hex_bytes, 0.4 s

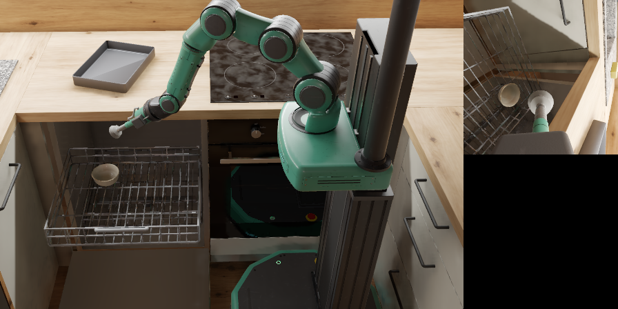R -364 1065 1448, -74 63 26, -59 -78 21, 40. Camera 1373, 1 62 78, 100 -1 0

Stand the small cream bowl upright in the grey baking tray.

80576087F800800800000
